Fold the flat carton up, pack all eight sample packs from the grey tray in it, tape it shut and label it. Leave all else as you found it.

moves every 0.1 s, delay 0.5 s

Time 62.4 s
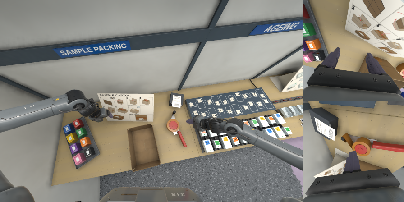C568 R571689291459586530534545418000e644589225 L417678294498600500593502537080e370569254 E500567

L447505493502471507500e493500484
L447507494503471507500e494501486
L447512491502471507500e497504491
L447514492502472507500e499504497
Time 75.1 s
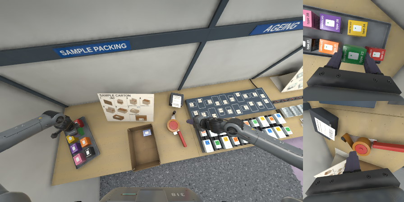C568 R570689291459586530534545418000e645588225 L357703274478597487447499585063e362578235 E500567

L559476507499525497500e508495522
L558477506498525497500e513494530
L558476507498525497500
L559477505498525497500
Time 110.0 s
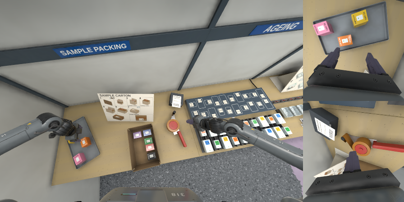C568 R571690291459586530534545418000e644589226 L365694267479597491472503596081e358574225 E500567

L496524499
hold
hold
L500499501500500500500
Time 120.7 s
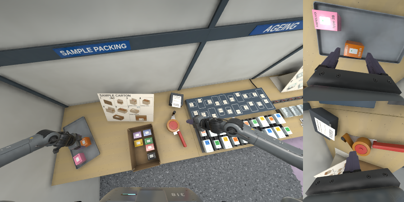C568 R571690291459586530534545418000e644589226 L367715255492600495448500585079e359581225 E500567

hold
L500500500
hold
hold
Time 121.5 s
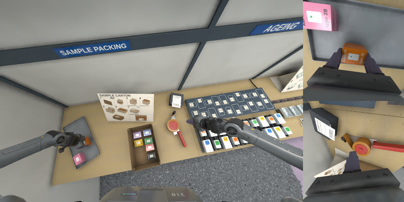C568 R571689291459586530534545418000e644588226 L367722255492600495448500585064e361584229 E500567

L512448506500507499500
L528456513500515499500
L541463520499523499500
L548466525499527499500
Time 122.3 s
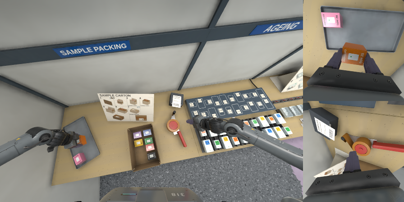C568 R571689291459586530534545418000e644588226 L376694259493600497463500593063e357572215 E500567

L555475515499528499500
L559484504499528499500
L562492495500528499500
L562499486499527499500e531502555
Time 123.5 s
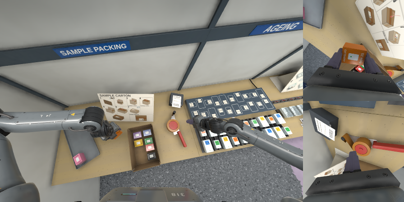C568 R571690291459586530534545418000e644589226 L450671266496600502578501563063e389575274 E500567

L512500496500505499500
hold
hold
hold
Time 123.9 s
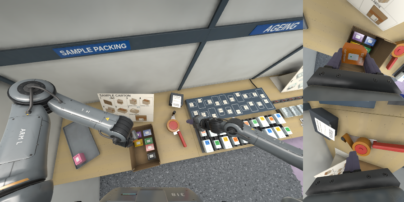C568 R571689291459586530534545418000e644588226 L477672258499600502596500529063e423574290 E500567

hold
hold
L500500501
L500500501
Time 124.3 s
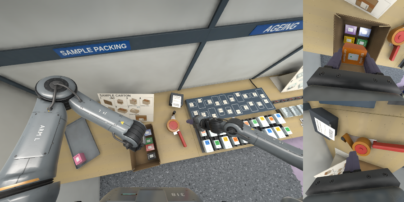C568 R570690291459586530534545418000e644589226 L483673256500600502598500521063e426575291 E500567

hold
hold
L499518498500500501500
L499536494
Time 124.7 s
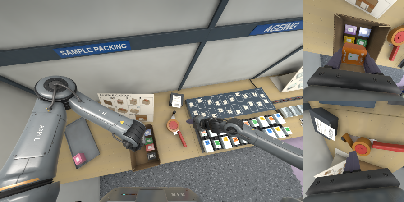C568 R571690291459586530534545418000e644589226 L483673256500600502598499521063e426575291 E500567

L498541483501500503500
L496539474503500505500
L496539469503500505500
L496539470502500505500e531536489
L496539480502500504500e521532488
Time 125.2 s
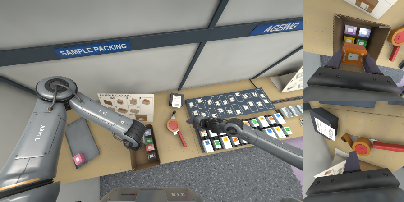C568 R571690291459586530534545418000e644589226 L483679256499600502598501521063e427582290 E500567

L498539490
L499538496e491529485
L499534499e481531482
L500526500e480526483
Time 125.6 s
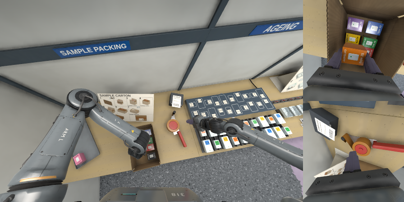C568 R571690291459586530534545417000e644589226 L481697244492600505597506522063e440598286 E500567

L500518500500500500510e485519486
L500509500500500500508e491510492
hold
hold
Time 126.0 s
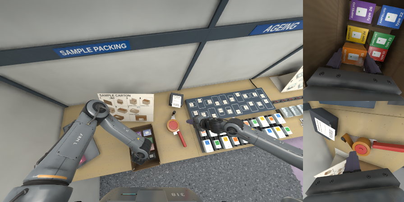C568 R571689291459586530534545418000e644589225 L480714240489599507597509522063e438612280 E500567

hold
hold
hold
hold
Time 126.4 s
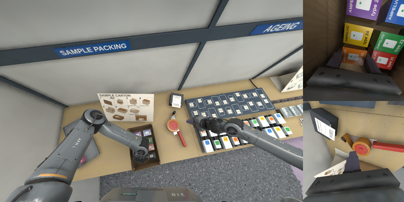C568 R571689291459586530534545418000e644588226 L480721240489599506597509521070e434617276 E500567

L501477502
L501453505500500499500
L502444515499500497500e499459524
L503444523498500496500e498446528
L504443528498500496500e494438526
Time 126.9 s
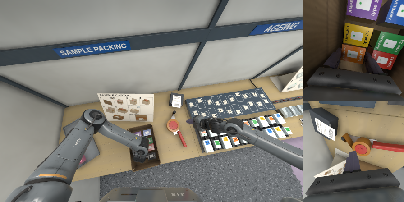C568 R571689291459586530534545418000e644588226 L480721240489599506597509522071e434617276 E500567

L500445528497499496500e481442517
L484456526497492495500e454454503
L464471523498484496504e433469489
L448486519498479497500e421479474
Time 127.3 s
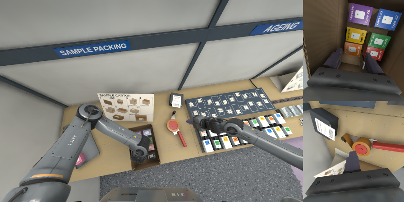C568 R571689291459586530534545418000e644589226 L481701244493600506597506521071e432601285 E500567

L442496516499476497505
L439501514499475497500
L438502514499475497500
L438502513499475497500
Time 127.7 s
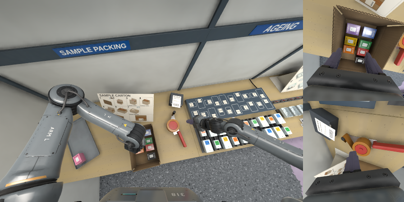C568 R571689291459586530534545418000e644588225 L477680256500600502595500530071e414581287 E500567

L438503510499474497504
L439505502499473497500
L439508494499472497500
L441512483499472497500
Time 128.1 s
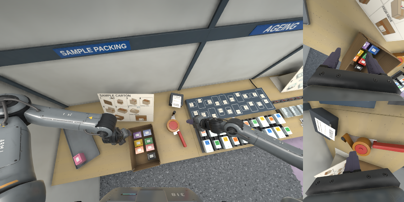C568 R571690291459586530534545418000e644589225 L451678264504600501578497562076e379575265 E500567

L445515473499472497500
L450517467499473498500
L452518464499473498500
L453518463499474497500
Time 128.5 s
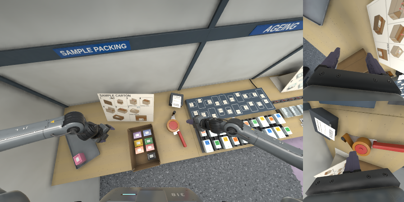C568 R571690291459586530534545418000e644589226 L424680266508600502547495588080e360573232 E500567

L452518462499474497500
L453518463500474497500e506488470
L454519463499474497500e504487481
L455520464499475498500e501488497
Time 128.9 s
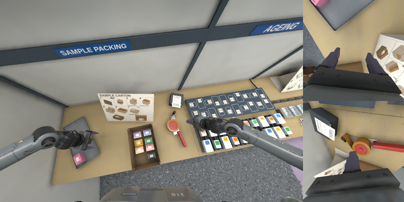C568 R571690291459586530534545418000e644589226 L400687254511599504506496600080e356570203 E500567

L459522469499477498500e498493512
L472530479500485499500e495505529
L487535490500493500500e494517537
L497523497500497500500e496514525
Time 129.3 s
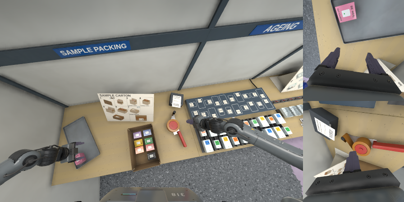C568 R571689291459586530534545418000e644589226 L379695237514599508466498594080e358565189 E500567

L500508499500499500500e499505509
hold
hold
hold
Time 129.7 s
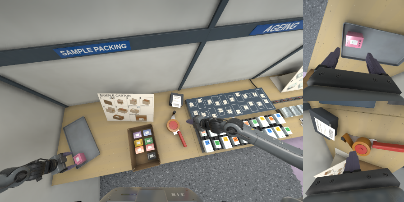C568 R570690291459586530534545418000e644589226 L364707225514599510441500581080e357567200 E500567

hold
L500512501500501500500
L500523501500502500500
L501524501
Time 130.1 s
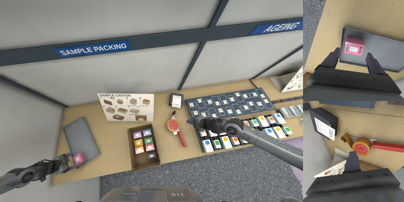C568 R571689291459586530534545418000e644588226 L363711225514598511439500580080e356568202 E500567

L500519500
L499512499
L500506500500500500478
L500503500
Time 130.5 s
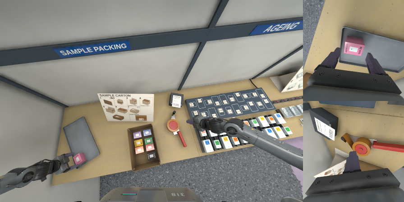C568 R571689291459586530534545418000e644589226 L363715225514598510440500580080e356572207 E500567

hold
hold
hold
hold
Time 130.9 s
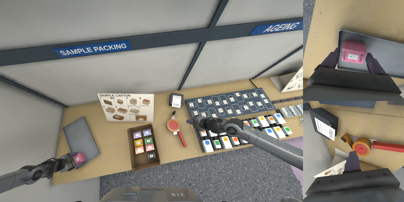C568 R571689291459586530534545418000e644588226 L363722225514598510441500581080e357577212 E500567

L500496500
L500477500500500500493
Re500500500 L500457501e497462468
L503448504500503500500
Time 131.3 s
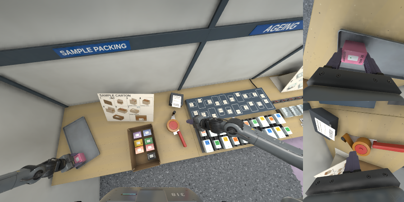C568 R571689291459586530534545418000e644588226 L363722225514598510441500581063e357578212 E500567

L510450509500507500500
L525458521501514501500
L537467531501521502500
L543472537501525502500
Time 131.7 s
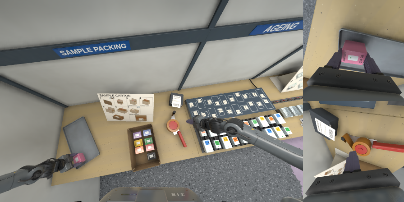C568 R571689291459586530534545418000e644588225 L364715226514598510441500581063e356569204 E500567

L543474537500526502500
L543474537500526502500
L543474537501526502500
L543474537501526502500
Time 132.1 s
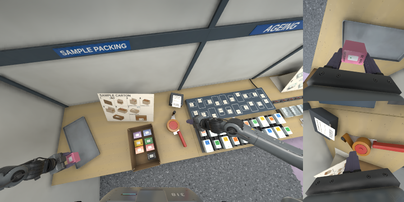C568 R571689291459586530534545418000e644588226 L371695232514599509454498589063e358557195 E500567

L543475536501525503500
L547478532501526503500
L552481526501527502500
L556488514501526502500
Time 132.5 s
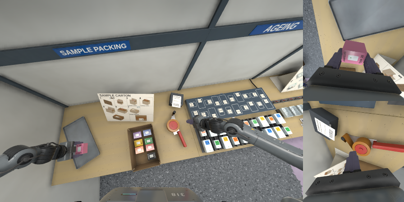C568 R571689291459586530534545418000e644589226 L390683248513599504493497600063e357561201 E500567

L560495503501526503500e517534558
L562500495501525503500e525531564
L562502491500524502500e534523570
L562503489500524502500e545514576
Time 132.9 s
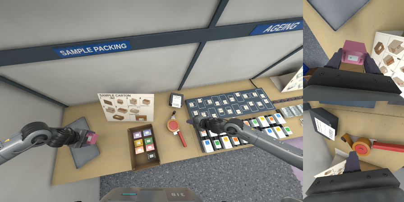C568 R571689291459586530534545418000e644589226 L410673263510599502533495594063e357573218 E500567

L561503490501524502500e558502579
L561503490501523502500e572490578
L559503490500522502500e582487567
L558503490500523502500e587486553
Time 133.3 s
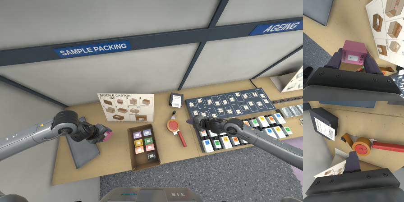C568 R571690291459586530534545418000e644589226 L437671264506600500567496574063e368586246 E500567

L557503489500522502500e590482540
L539501492501515501500e562486522
Le522493506
L500499499
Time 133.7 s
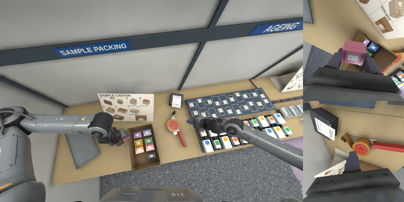C568 R571689291459586530534545418000e644589226 L464672259503600500589498546063e398584279 E500567

hold
hold
hold
L500517497499500500500e505507499
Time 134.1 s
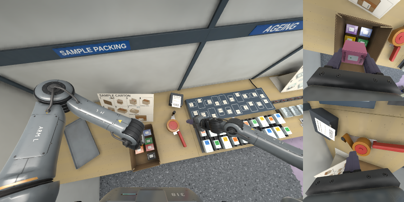C568 R571689291459586530534545418000e644589226 L483673256500600500598500521063e424578290 E500567

L500534492498500501500e507520498
L501536479496500501500e509528496
L500531466494500501500e511529495
L500528460493500502500
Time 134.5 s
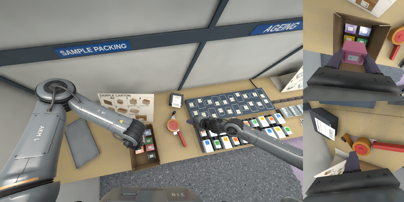C568 R571689291459586530534545418000e644589226 L483673256500600500598500521063e424578290 E500567

L500527458493500502500
L500527459493500502500
L500529462493499501500
L500532475495499501500
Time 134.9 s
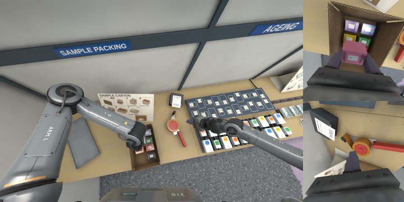C568 R571690291459586530534545418000e644589226 L483686249499600495598502521063e428589289 E500567

L500536489
L501535497499500500500e496523486
L500531499e490523484
L499524500e488521484
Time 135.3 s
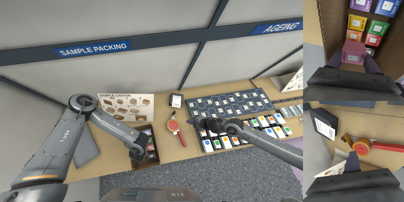C568 R571689291459586530534545418000e644589226 L483699231496599485598508521063e433603284 E500567

L499517500500500500510e492514489
L500509500500500500508
hold
L500500501
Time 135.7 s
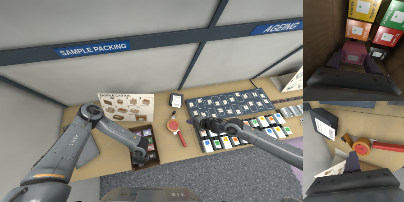C568 R571689291459586530534545418000e644588226 L483714226495598481597509521063e432614277 E500567

hold
hold
hold
hold
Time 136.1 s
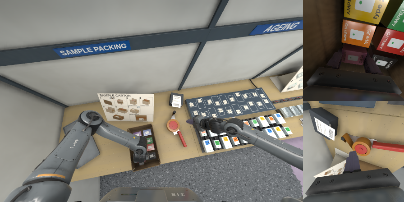C568 R571689291459586530534545418000e644589226 L483721226495598481597509521063e430618274 E500567

hold
hold
hold
hold
L500477502501500499500
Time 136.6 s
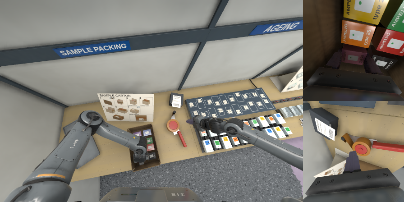C568 R571689291459586530534545418000e644589226 L483721226495598481597509521071e430618274 E500567

L500455507
L499450522504500499500
L500452535506500499500e496464520
L500453542507501499500e495459520
L500454544508501498500e497451520
L500454544508500498500e497445519
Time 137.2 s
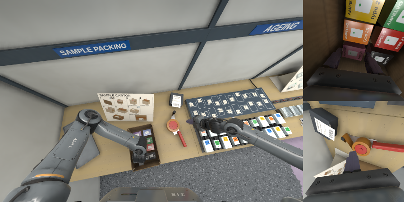C568 R571689291459586530534545418000e644588226 L483711227496598482597508521071e429613277 E500567

L500457541508500499500e494451514
L500474525
L500492508
L500500500500500500500
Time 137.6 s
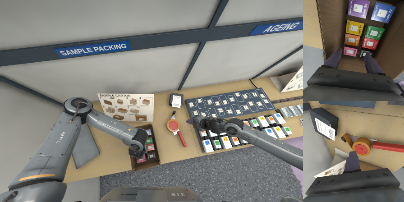C568 R571690291459586530534545418000e644589226 L483690245499600493598503521071e426595286 E500567

hold
B499500501
B492500507
B479499519
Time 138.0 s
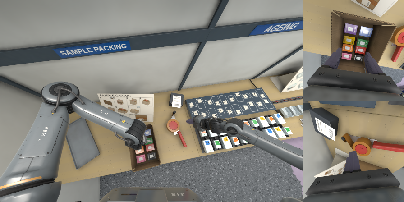C568 R571689291459586530534545418000e644588226 L483678256500600500598501521071e424582289 E500567

B465496532
B454494543
B446493550
B442494554
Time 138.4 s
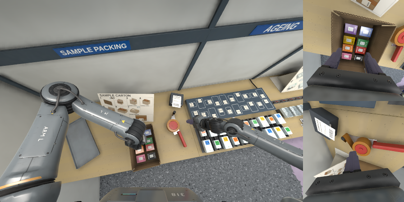C568 R571689292459586530534545418000e644589225 L483678256500600500598500521071e424582289 E500567

B442495554
B446496550
B454496543
B465497533
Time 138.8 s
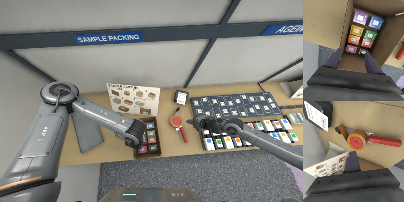C568 R571689291459586530534545418000e644589225 L483678256500600500598500521071e424582289 E500567

B479499520
B492500507
hold
hold
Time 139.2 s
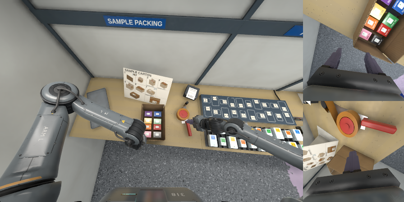C568 R570690291459586530534545417000e644588226 L483678256500600500598500521071e424582290 E500567

hold
hold
hold
hold
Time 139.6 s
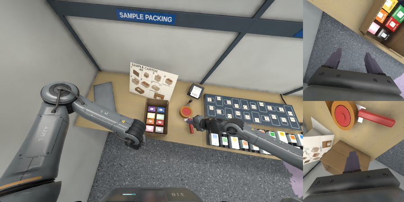C568 R571689291459586530534545418000e644588225 L483678256500600500598500521071e424582289 E500567

R500497500 L500497500
R500490500e500491500 L500490500e500491500
R500484500e500483500 L500484500e500483500
R500482501e499480501 L500482501e500481500
R500486500e499484501 L500485500e500485500
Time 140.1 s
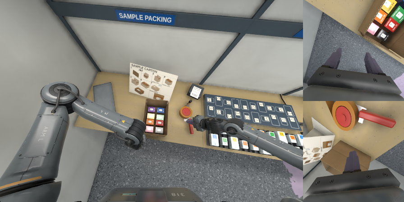C568 R571689291459586530534545418000e644588226 L483678256500600500598500521071e424582289 E500567

R500492500 L500492500
hold
hold
hold
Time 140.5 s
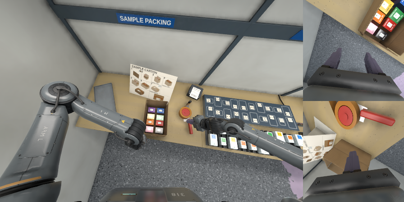C568 R571689291459586530534545418000e644588226 L483678256500600500598500521071e424582289 E500567

L500500500
R498499500500501500500 L501500501500499500504
R479493503497511502500 L507501518498491497500
R454486506494523505500 L516502540495480494508
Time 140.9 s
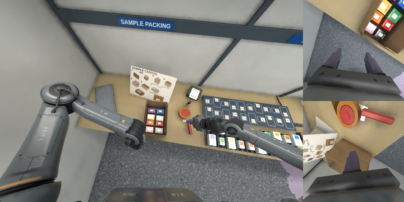C568 R571689291459586530534545418000e644588226 L483678256500600500598500521071e424582289 E500567

R439483507493530507500 L518503553493474493500
R438483501492531507500 L520503555493473492512
R442487489492530506500 L521503555493473492500e493503497
R445492476493528506500 L521503555494473492504
R450497463494525505500 L522503555494473492500
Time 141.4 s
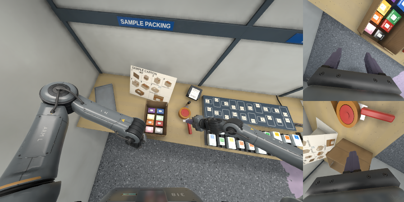C568 R564687292461586532523543413000e642592229 L486678262503600498595498531071e419582288 E500567

R456500454494522505500e466538510 L521503554493473492504
R459501453495520505500e462541501 L521502554494473492500
R461503454495520504500e454551486 L521503553494474493500
R463508458495518504500e455542489 L518507548495476494500
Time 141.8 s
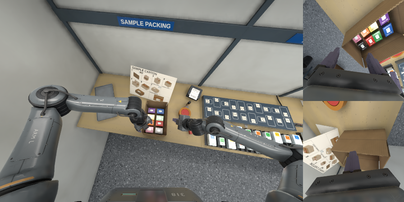C568 R538681290468587538477532408000e631608240 L495680286517598491574494567087e416584287 E500567

R468516466496515503500e464520509 L516510543496478494503
R478524480498509502500e475495536 L514517532497484495500
R489529494499503501500e482476552 L508525518498491497500
R497532503499501500500e482471552 L504529506499496499500
